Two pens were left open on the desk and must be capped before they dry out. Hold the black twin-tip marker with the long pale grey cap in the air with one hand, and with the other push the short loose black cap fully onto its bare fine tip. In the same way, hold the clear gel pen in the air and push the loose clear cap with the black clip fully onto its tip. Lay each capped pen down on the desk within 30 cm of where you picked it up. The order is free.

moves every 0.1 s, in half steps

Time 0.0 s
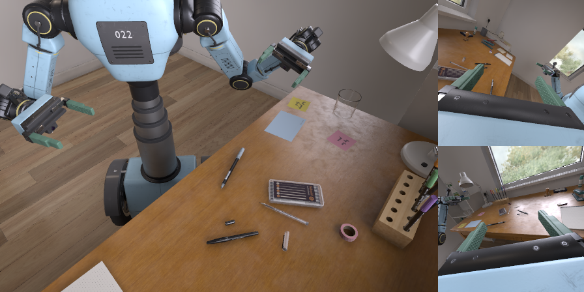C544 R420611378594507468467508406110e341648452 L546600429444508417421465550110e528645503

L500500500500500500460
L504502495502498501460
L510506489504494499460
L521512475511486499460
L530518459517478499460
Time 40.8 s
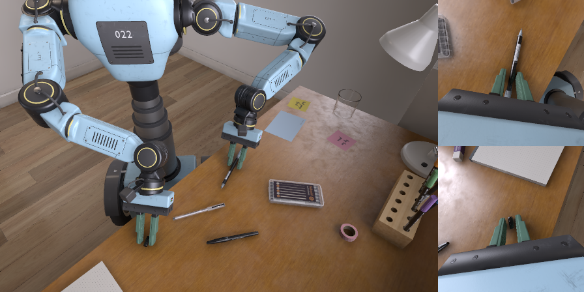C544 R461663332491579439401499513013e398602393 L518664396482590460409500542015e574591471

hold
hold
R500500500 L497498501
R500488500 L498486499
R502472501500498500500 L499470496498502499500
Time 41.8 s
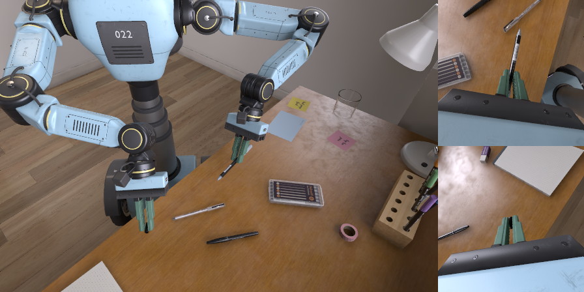C544 R464650335510580440401505491009e388597389 L518650389476587457422510562009e575584471

R515472519504466493500 L506468454487534494500
R516478522504466493500 L508474448485534493500
R518480523504466493500 L507478446485534493500
R519484525502466492500 L508482444485534493500
R519488525502466492500 L508486442485534493500e490536467
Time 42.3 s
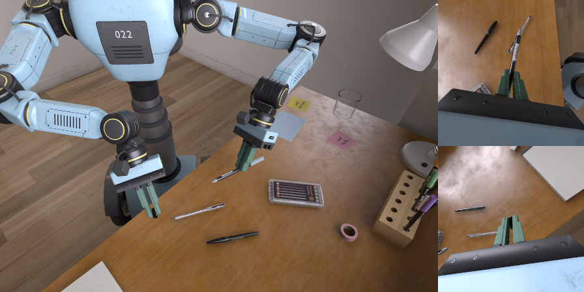C544 R469645341533580450409512460009e379594387 L520644375467583455446523581009e574592467

R521494528504466495500 L507490439483534493500
R522496528504466495500 L505492439484534491500
R521498526502466492500 L506496441486536491500
R521500526502466492500 L504498442485536493500
R524502524504466493500 L501502446485534493500
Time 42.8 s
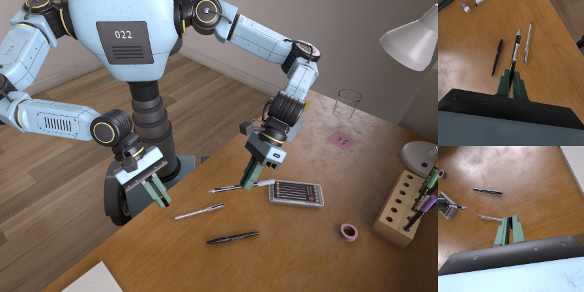C544 R474644348551579465427518434009e374595387 L522642359458580456477537590009e569603455

R524504524504466493500 L501504450483532493500
R524508523504466493500 L500504454484534491500
R523508520504466493500 L496506459486534491500
R525508519502466492500 L493508464485534493500
R525510514502466492500 L490510472485534493500
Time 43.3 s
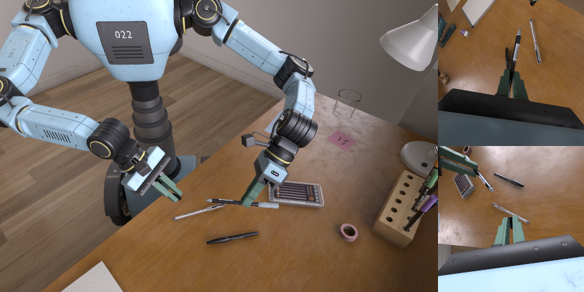C544 R481646354564576486452525416009e375598388 L521644348450577461508549587009e562609443

R526508510502468494500 L487512481485532493500
R523508507502470494500 L485510487485530493500
R520508504502478494500 L485510493491522495500
R515506500501488496500 L486508498495512496500
R508504501500494500500
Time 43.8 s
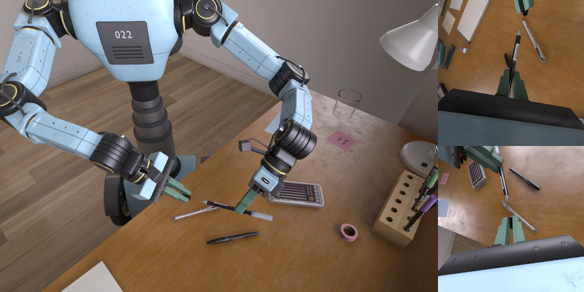C544 R486648355569573501471528409009e382602389 L517647345446577465527555579009e558611438

hold
R500500500 L499500502
hold
hold
R508498496
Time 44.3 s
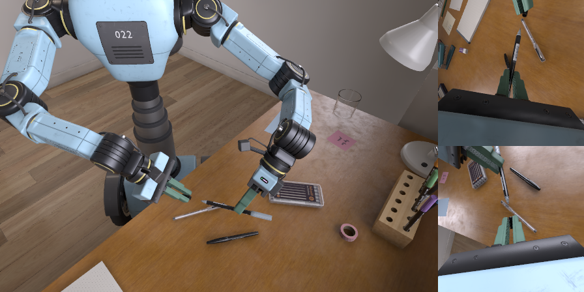C544 R486648355568573501472528408009e382602389 L517647345446576465528556578009e559611438

R513496492
R520496490
R525496489
R526498492 L500500500500502500500
R521498492498500499500
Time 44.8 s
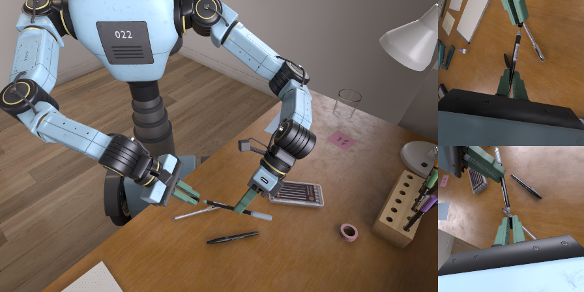C544 R492647353568573501472528408009e390601390 L517647345446577465528556578009e559611438

R519498493
R521498494
R521500494
R525498493
R528496492
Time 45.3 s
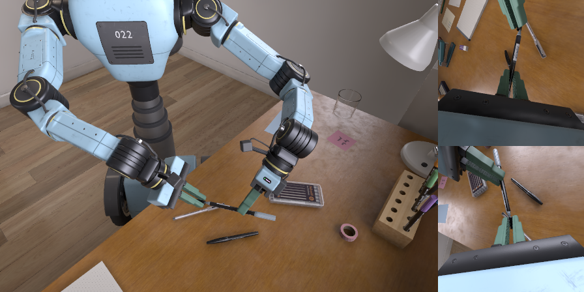C544 R496647351567574502472528408009e396600391 L519647345448577463528556578009e559611439

R532496493
R531494495
R528494498
hold
R515496499
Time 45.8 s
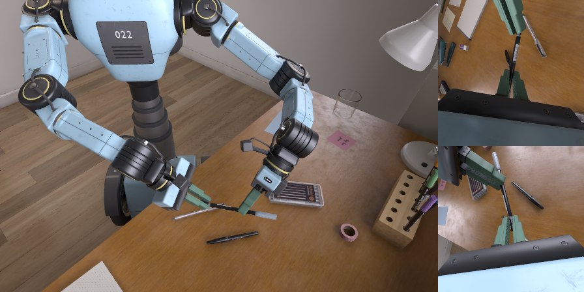C544 R499647350567574501472527408009e401599393 L519647345448577463528556578009e559611439

hold
hold
R510496501
R508496502
R503496503
